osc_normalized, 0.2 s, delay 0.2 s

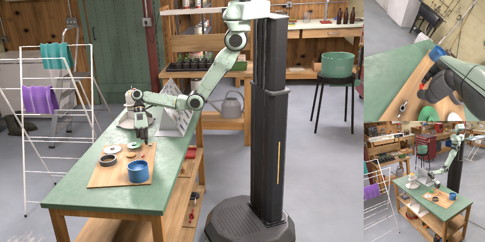R 588 -135 78, -2 1 -100, 23 97 0, 11, tips 20 34 149, 21 75 151, 8 54 78, -13 50 69. Base. Camera 888 1737 982, -25 -89 -39, -95 30 -7

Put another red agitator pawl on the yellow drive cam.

[0.058, -0.258, 0.098, -0.081, 0.062, -0.351, 1.00, 0.000, 0.000, 0.000, 0.000, 0.000, 0.000, 0.000, 0.000, 0.000, 0.000, 0.000, 0.000, 0.000, 0.000, 0.000]
